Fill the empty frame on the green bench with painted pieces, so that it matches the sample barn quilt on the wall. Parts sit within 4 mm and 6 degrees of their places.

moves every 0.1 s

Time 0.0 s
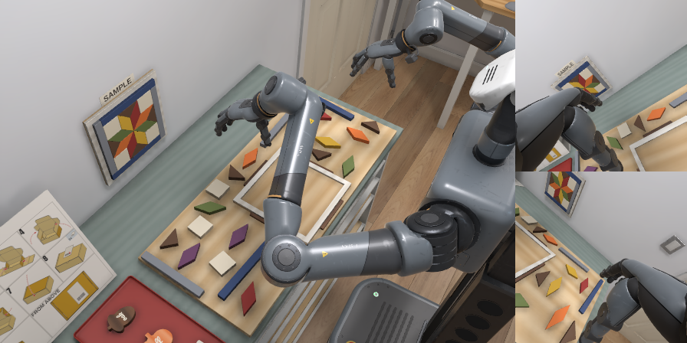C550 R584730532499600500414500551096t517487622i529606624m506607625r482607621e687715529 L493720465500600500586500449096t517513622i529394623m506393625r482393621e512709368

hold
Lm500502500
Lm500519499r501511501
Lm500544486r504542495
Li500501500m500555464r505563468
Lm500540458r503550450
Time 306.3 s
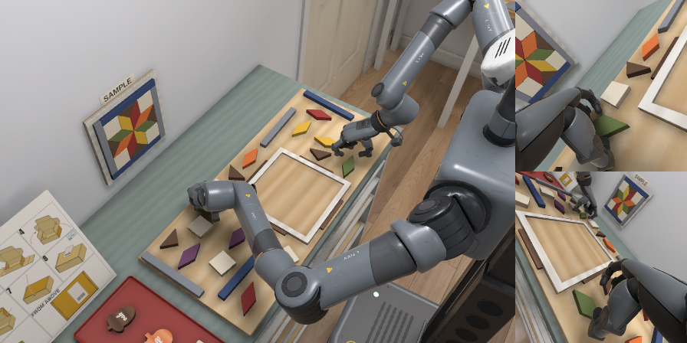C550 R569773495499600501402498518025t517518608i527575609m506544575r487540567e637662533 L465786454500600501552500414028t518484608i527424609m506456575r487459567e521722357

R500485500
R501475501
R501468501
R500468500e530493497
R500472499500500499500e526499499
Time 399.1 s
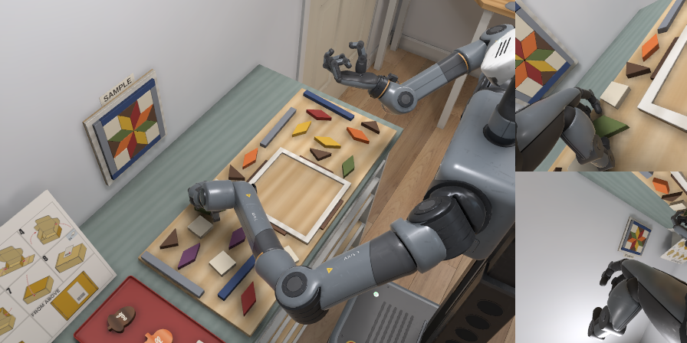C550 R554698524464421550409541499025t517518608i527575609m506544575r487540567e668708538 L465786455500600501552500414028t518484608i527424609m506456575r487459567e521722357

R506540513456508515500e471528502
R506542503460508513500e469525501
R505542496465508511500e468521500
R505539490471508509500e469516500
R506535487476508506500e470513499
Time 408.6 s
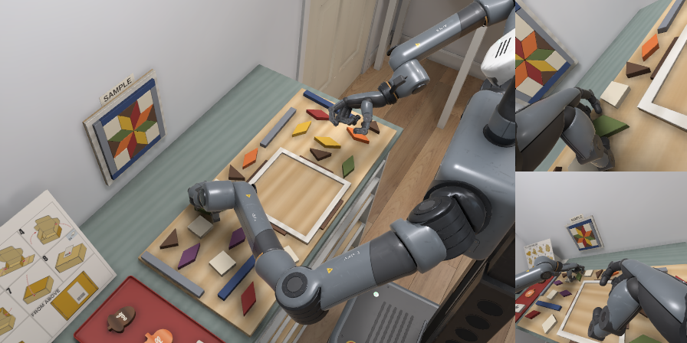C550 R556733484454551427420513559025t517518608i527575609m506544575r487540567e671668533 L465786454500600501552500414028t518484608i527424609m506456575r487459567e521722357

R483450505450516516500e514529505
R485448512448515517500e511531506
R489448518446513518500e506534506
R493452526444512519500e502537507
R497459531443510519500e497539507
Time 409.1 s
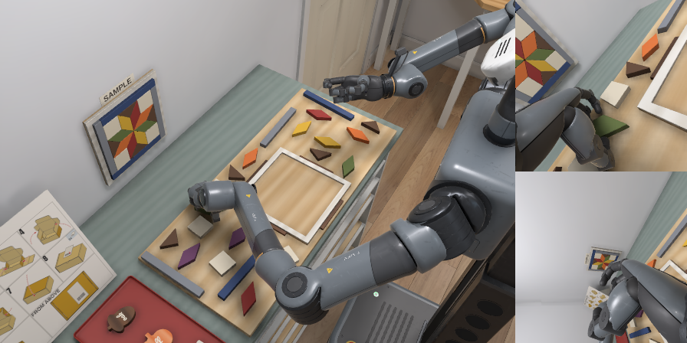C550 R549703492433459438426545550025t517518608i527575609m506544575r487540567e675684536 L465786454500600501552500414028t518484608i527424609m506456575r487459567e521722357

R500469535443508519500e492538508
R502481536444507518500e486538507
R502492534446506517500e480536507
R503503530449505516500e477533506
R502514525452504515500e474529506
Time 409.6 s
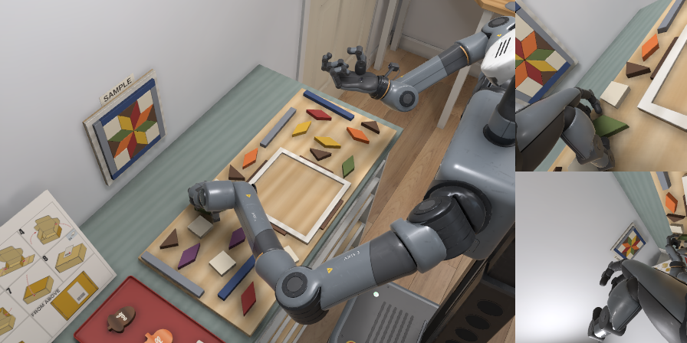C550 R551693512454413516412548509025t517518608i527575609m506544575r487540567e667702539 L465786454500600501552500414028t518484608i527424609m506456575r487459567e521722357

R502522518455504514500e471526506
R501528511459504512500e468522505
R501531505463504510500e467518503
R502532499468504508500e467514502
R503532495472504506500e468510501
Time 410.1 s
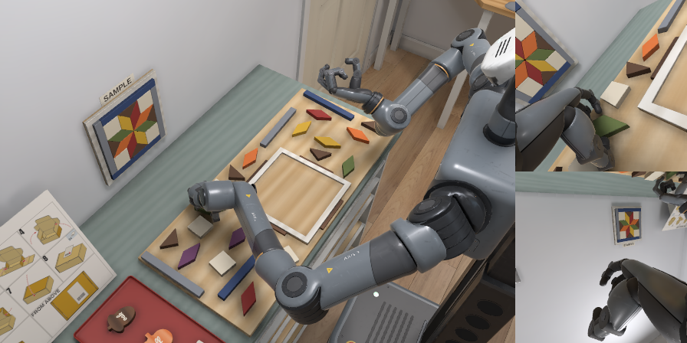C550 R552709519475439575404525488025t517518608i527575609m506544575r487540567e651713542 L465786454500600501552500414028t518484608i527424609m506456575r487459567e521722357

R504530492477504505500e469507500
R504526490481504505500e470506499
R505523490484504504500e472503499
R506519491487503502500e478500499
R506515492491503502500e480500498
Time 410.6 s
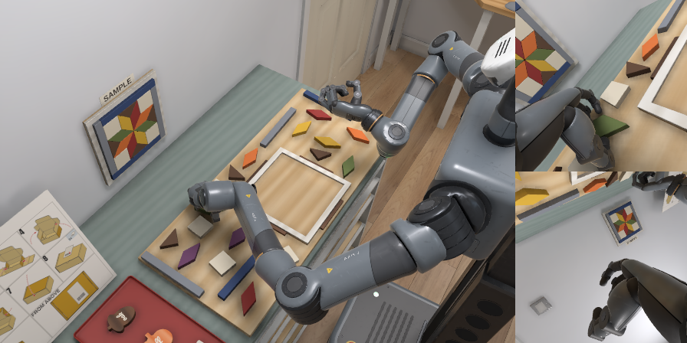C550 R555722516484464592402513488025t517518608i527575609m506544575r487540567e636715542 L465786454500600501552500414028t518484608i527424609m506456575r487459567e521722357

R505512493493503502500e483501498
R504509495495502501500e487500498
R503506496497501500500e492499499
R502503498498501500500e495500499
hold
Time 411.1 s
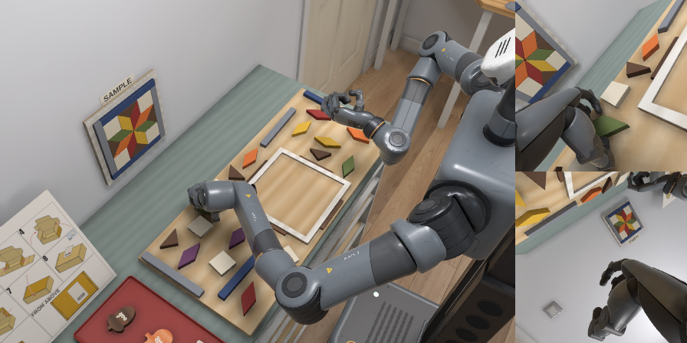C550 R557728513488473595401510490025t517518608i527575609m506544575r487540567e630715541 L465786454500600501552500414028t518484608i527424609m506456575r487459567e521722357

hold
hold
R500500500
R497502499498500500500e496499500
R494505498495499499500e492495500
R490508496491498498500e487492499
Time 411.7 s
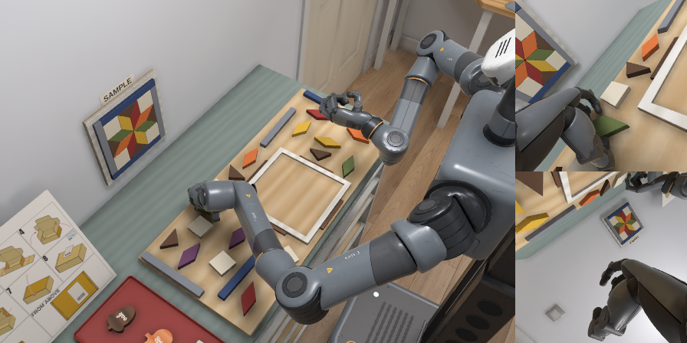C550 R555730512487478597401510489025t517518608i527575609m506544575r487540567e628714541 L465786454500600501552500414028t518484608i527424609m506456575r487459567e521722357

R487511493488498496500e481488499
R485514491486499495500e476486498
R486516490485500494500e473481497
R488518489485501493500e472477496
R491518489485502492500e471472494
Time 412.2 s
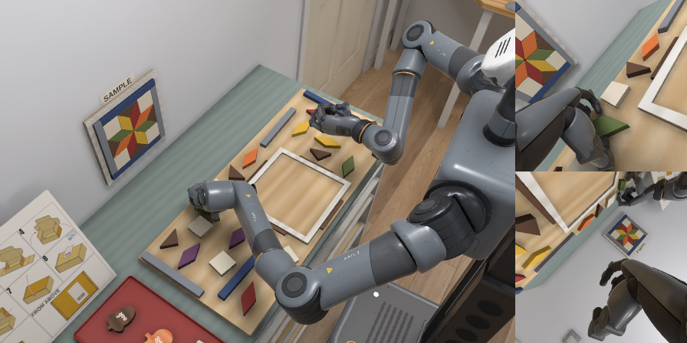C550 R548739507486504599402516486025t517518608i527575609m506544575r487540567e615706540 L465786454500600501552500414028t518484608i527424609m506456575r487459567e521722357

R496517490486505492500e471471492
R501516492488507491500e472468490
R506514495491509491500e474466488 Le500500500
R510511499494510492500e477465487
R513507503496512494500e481467487
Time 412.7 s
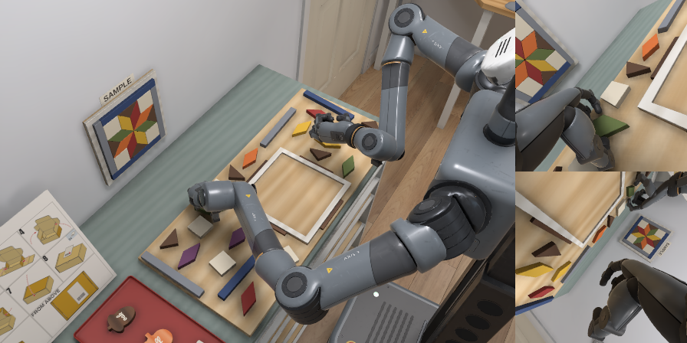C550 R551747505503521598404528497025t517518608i527575609m506544575r487540567e601688534 L465786454500600501552500414028t518484608i527424609m506456575r487459567e521722357

R514504506498512495500e485470487
R514501507500511496500e488474487
R513499507501510497500e490477488
R511498506502508498500e493483491
R507498504501506499500e496489494
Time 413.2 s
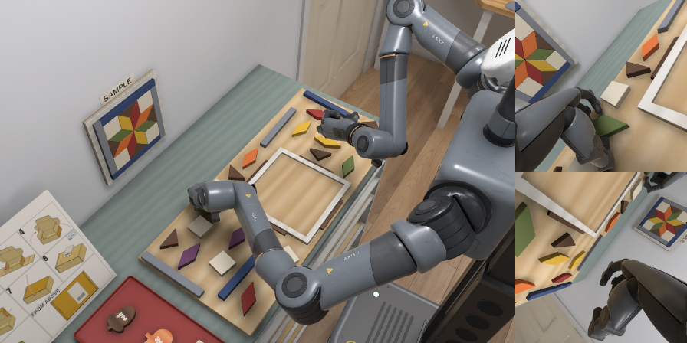C550 R558747509521519596407533514025t517518608i527575609m506544575r487540567e594675528 L465786454500600501552500414028t518484608i527424609m506456575r487459567e521722357

R503499502
hold
hold
R500500499
R498502496499498499500
R493506490497496498500e499511503
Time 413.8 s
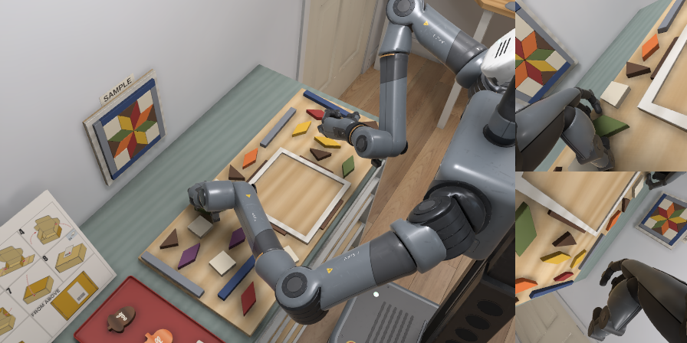C550 R558747508522520595407534514025t517518608i527575609m506544575r487540567e594674527 L465786454500600501552500414028t518484608i527424609m506456575r487459567e521722357

R488509483495493498500e499522504
R484511478493491498500e500529505
R480512474491489498500e502535505
R478511471490488499500e503539505
R476508471491488500500e506545504
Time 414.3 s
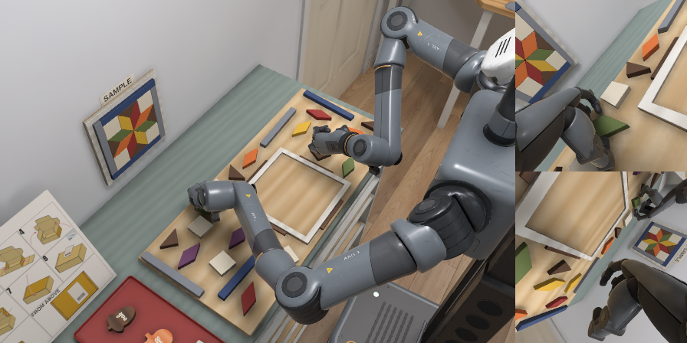C550 R548753496507533594408538494025t517518608i527575609m506544575r487540567e594690530 L465786454500600501552500414028t518484608i527424609m506456575r487459567e521722357

R475505475491488502500e511549503
R475501481492489503500e515549502
R477499489494491503500e518549499
R479498498497494504500e520546498
R482497506499496504500e522543496
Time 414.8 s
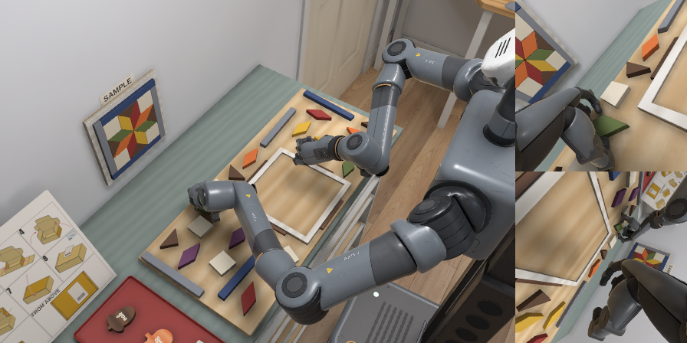C550 R535755487491544589409532474025t517518608i527575609m506544575r487540567e601716530 L465786454500600501552500414028t518484608i527424609m506456575r487459567e521722357

R486497512500498504500e523538495
R491498515501500503500e522532495
R494499516502501502500e518525495
R497500514503501501500e514518496
R498500510e510511497
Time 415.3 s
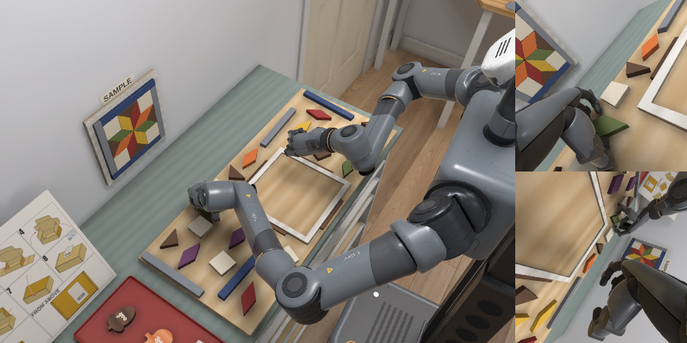C550 R530754494489543590408530475025t517518608i527575609m506544575r487540567e612732527 L465786454500600501552500414028t518484608i527424609m506456575r487459567e521722357

Re504505498
hold
hold
hold
hold
R500499502501499501500
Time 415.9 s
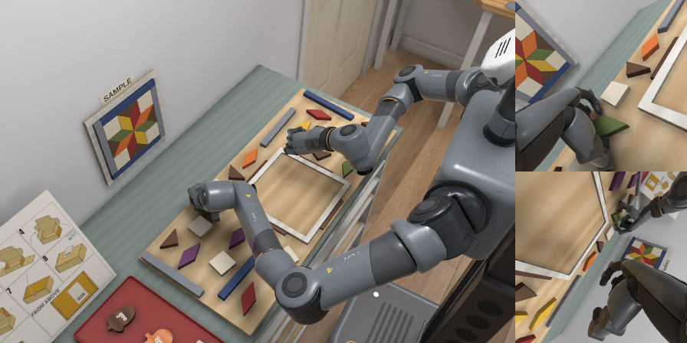C550 R530754495489542590408530475025t517518608i527575609m506544575r487540567e613733527 L465786454500600501552500414028t518484608i527424609m506456575r487459567e521722357

R500498503501498501500e506504500
R500497505502497500500e509507499
R500497507503495500500e514509500
R500495510505494502500e518509501
R501493512507493502500e522511500
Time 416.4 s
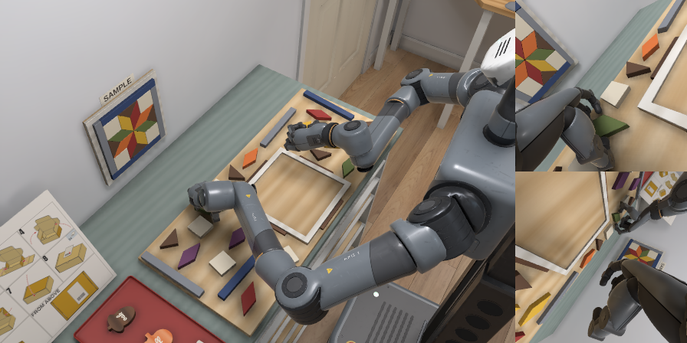C550 R529752499481536591410530469025t517518608i527575609m506544575r487540567e619736527 L465786454500600501552500414028t518484608i527424609m506456575r487459567e521722357

R502491515509492502500e525511500
R503489518512491502500e530512500
R505486521515491502500e534512498
R508483523519491502500e537511497
R512480524523491501500e541510496
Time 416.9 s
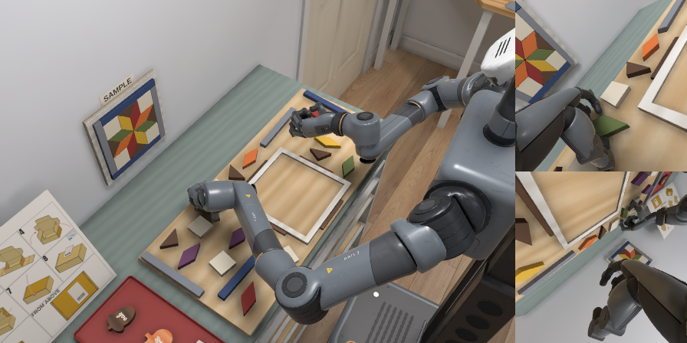C550 R532744510465511593415537463025t517518608i527575609m506544575r487540567e635742526 L465786454500600501552500414028t518484608i527424609m506456575r487459567e521722357

R516477524528491500500e544508495
R520475523532492499500e546505493
R523473519537492497500e548501492
R525471514542493495500e550498490
R527471506546493492500e551494488
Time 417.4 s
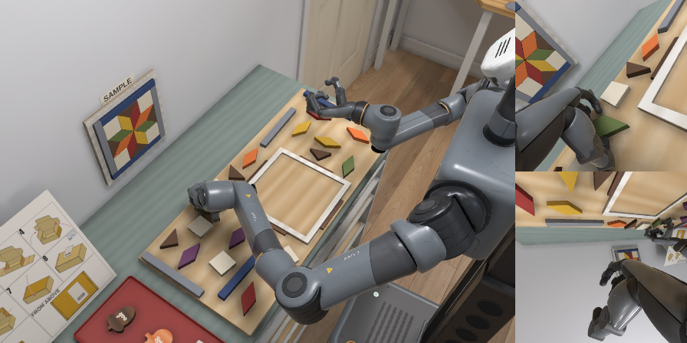C550 R543727519450457575423562483025t517518608i527575609m506544575r487540567e660744522 L465786454500600501552500414028t518484608i527424609m506456575r487459567e521722357

R528473498550493489500e551489488
R527476490555492487500e550482489
R524480482560491485500e549473492
R520486474565488483500e545462497
R515496470566485481500e536452504
